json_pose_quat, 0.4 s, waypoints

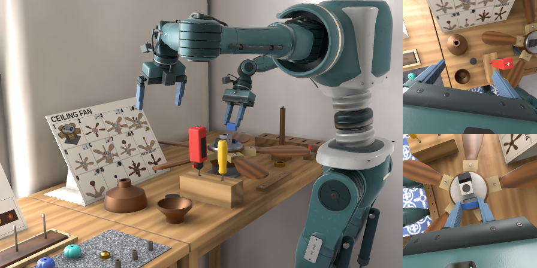R 475 -152 959, 3 47 -88, 100 -5 0, 37. L 446 297 1103, 31 -15 -94, -42 -91 0, 110. Base. Camera -469 1431 1358, 55 -80 -23, -83 -56 -1
{"right": {"position": [0.475, -0.152, 0.959], "rotation": [0.165, -0.704, -0.668, -0.175], "gripper": 0.037}, "left": {"position": [0.446, 0.297, 1.103], "rotation": [0.038, 0.961, -0.214, 0.171], "gripper": 0.110}, "base": [0.000, 0.000, 0.000]}

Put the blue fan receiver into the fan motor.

{"right": {"position": [0.473, -0.143, 0.952], "rotation": [0.169, -0.689, -0.683, -0.171], "gripper": 0.000}}
